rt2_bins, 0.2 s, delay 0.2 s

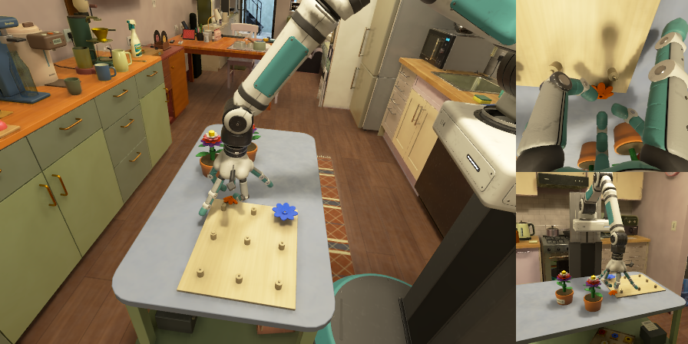R 644 48 42, 9 -8 -99, 76 -64 12, 30, tips 0 -23 132, 110 -36 132, 13 18 132, -13 18 132, -112 -36 129. Base. Camera 449 639 546, 17 -81 -57, -97 -24 6

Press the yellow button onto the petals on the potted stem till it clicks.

0 129 127 127 129 130 128 202 128 128 128 129 128 127 128 128 128 128 128 128 128 128 128 128 128 128
